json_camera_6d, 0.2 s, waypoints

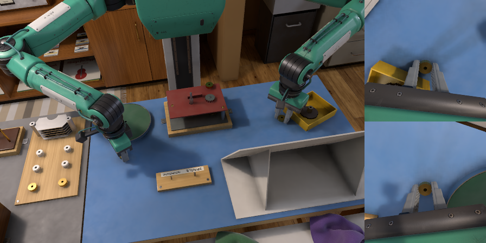R -189 105 945, 5 64 76, -54 -62 56, 24. L 337 -15 998, 7 65 76, -74 -47 47, 24. Base. Camera 784, -7 -65 -76
{"right": {"position": [-0.189, 0.105, 0.945], "rotation": [-0.837, 0.446, -0.317, -0.544, -0.622, 0.563], "gripper": 0.024}, "left": {"position": [0.337, -0.015, 0.998], "rotation": [-0.667, 0.597, -0.447, -0.742, -0.475, 0.474], "gripper": 0.024}, "base": [0.000, 0.000, 0.000]}

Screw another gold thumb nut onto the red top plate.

{"right": {"position": [-0.189, 0.104, 0.943], "rotation": [-0.837, 0.447, -0.316, -0.544, -0.622, 0.563], "gripper": 0.000}, "left": {"position": [0.336, -0.016, 0.996], "rotation": [-0.667, 0.596, -0.448, -0.742, -0.474, 0.475], "gripper": 0.000}, "base": [0.000, 0.000, 0.000]}
